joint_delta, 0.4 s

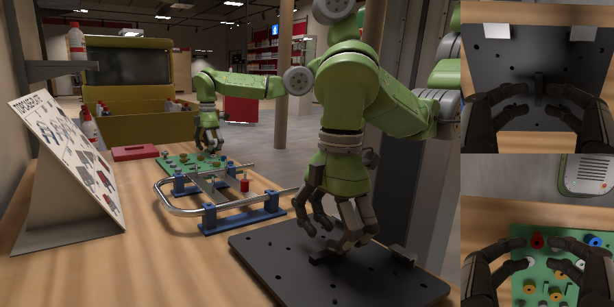R joints 33 -21 73 44 140 119 11, 418 -416 14, 0 0 -100, -11 99 0, 28, tips 18 -22 131, 18 22 131, -18 21 130, -18 -21 130. L joints 7 -5 42 74 56 -143 -41, 491 248 42, 0 0 -100, 0 100 0, 24, tips 18 20 131, 18 -20 131, -18 -20 131, -18 20 131. Torso joints 777. Base. Camera 818 536 302, -44 -85 -28, -89 46 0

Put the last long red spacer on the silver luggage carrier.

R500502491501505491505498t500503500i500497500m500498501r500502501 L500500500500500500500499t500501500i500501500m500500500r500499500 B500500500
